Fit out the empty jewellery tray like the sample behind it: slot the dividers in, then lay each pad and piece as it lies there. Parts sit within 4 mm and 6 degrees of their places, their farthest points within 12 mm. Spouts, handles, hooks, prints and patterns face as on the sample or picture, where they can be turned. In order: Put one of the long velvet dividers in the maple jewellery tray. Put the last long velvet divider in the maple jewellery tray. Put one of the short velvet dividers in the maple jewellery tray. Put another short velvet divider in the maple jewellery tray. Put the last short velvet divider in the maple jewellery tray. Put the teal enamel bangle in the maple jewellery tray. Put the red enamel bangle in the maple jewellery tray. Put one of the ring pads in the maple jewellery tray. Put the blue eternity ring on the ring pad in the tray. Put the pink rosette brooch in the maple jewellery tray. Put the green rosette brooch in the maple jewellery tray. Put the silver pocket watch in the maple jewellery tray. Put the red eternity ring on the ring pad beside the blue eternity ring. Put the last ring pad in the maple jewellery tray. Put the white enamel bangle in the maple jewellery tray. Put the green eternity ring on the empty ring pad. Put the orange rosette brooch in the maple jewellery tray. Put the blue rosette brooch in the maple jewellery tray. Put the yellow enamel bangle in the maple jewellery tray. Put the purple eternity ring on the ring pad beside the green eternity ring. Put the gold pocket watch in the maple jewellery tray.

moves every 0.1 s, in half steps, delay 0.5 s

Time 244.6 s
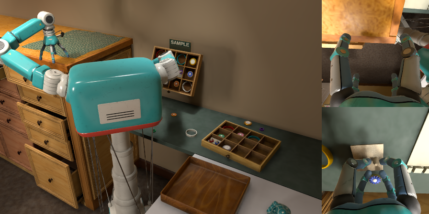C530 R453749700500600500403500474030t500478623i522500623m500522623r478500623e508660669 L349641639501600500597499525126t500573623i573500623m500427623r427500623e307614586

Rt500505500i495500500m500496500r505500500
hold
Ri495500500m500495500r505500500
Rt500505500i495500500m500495500r505500500
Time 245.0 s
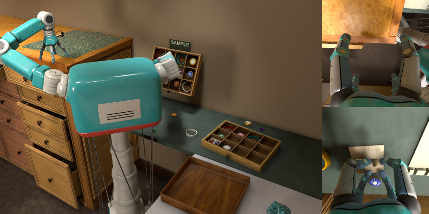C530 R453751700500600500403500474030t500478623i522500623m500522623r478500623e508661669 L349641639501600500597499525126t500573623i573500623m500427623r427500623e307614586

Rt500501500i499500500m500497500r502500500
Rt500503498i494500497m500496498r505500497
Rt500506496i489500494m500492495r509500495
Rt500508496i488500494m500491495r510500495
hold
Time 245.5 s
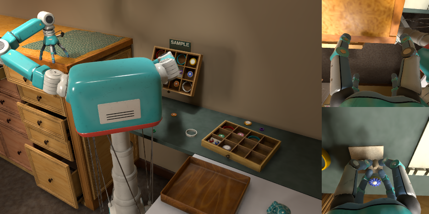C530 R453751700500600500403500474021t500483623i517500624m500517623r483500623e508661669 L349641639501600500597499525126t500573623i573500623m500427623r427500623e307614586

Rt500508497
Rm500497499
Ri489500495
Rr503500499
